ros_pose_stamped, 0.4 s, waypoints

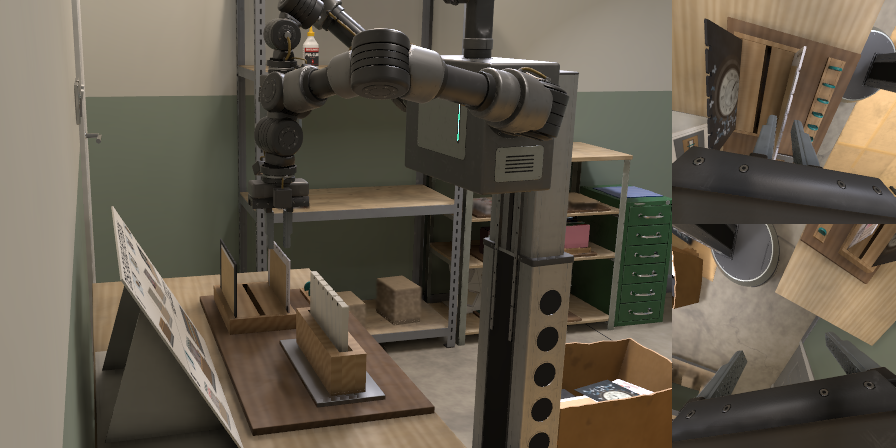R 431 -219 336, 0 0 -100, 82 57 0, 110. L 551 117 156, 0 0 -100, -100 10 0, 22. Base. Camera 1042 1605 578, -37 -90 -24, -93 38 1
right_pose: {position: {x: 0.4311, y: -0.2191, z: 0.3361}, orientation: {x: 0.463, y: 0.887, z: -0.001, w: 0.001}}
right_gripper: {position: 0.1100}
left_pose: {position: {x: 0.5508, y: 0.1167, z: 0.1555}, orientation: {x: 0.671, y: -0.741, z: 0.002, w: 0.001}}
left_gripper: {position: 0.0218}
base: {forward: 0.0000, left: 0.0000, turn_left: 0.000}

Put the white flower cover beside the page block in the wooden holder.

right_pose: {position: {x: 0.4309, y: -0.2192, z: 0.3361}, orientation: {x: 0.463, y: 0.887, z: -0.001, w: 0.001}}
left_pose: {position: {x: 0.5505, y: 0.1163, z: 0.1509}, orientation: {x: 0.671, y: -0.741, z: 0.003, w: 0.000}}
left_gripper: {position: 0.0000}
base: {forward: -0.0001, left: 0.0000, turn_left: 0.000}
